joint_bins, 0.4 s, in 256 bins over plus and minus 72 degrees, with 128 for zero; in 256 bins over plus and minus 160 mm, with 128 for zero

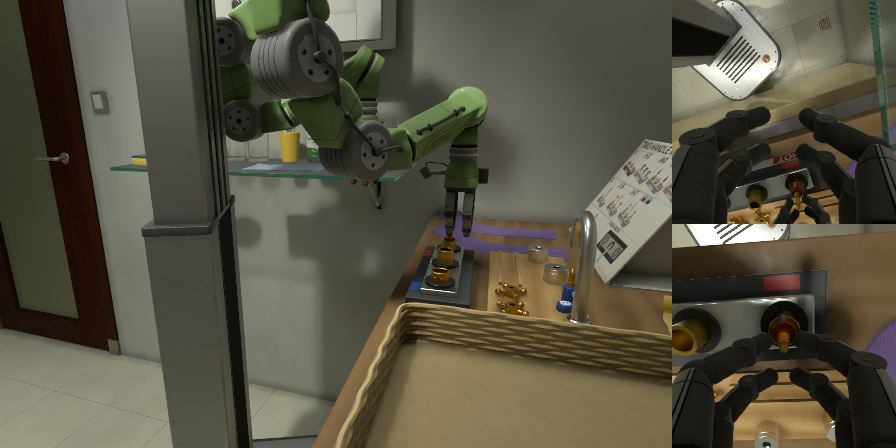R joints -34 4 24 80 127 138 97, 434 37 93, 0 0 -100, 45 90 0, 17, tips 18 -17 146, 18 16 146, -18 12 146, -18 -14 146. L joints -10 -60 56 122 75 -165 -50, 244 170 190, 0 0 -100, 70 71 0, 24, tips 18 20 147, 18 -20 147, -18 -20 147, -18 20 147. Torso joints 838. Base. Camera 92 -827 345, 8 96 -26, 100 -8 -1

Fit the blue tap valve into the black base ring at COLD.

128 127 131 128 125 132 125 46 128 128 128 128 127 129 128 129 129 128 127 129 128 128 128 128 128 128 128 49 128 128 128 128 128 128 128 128 128 128 128 128 128 128 128 128
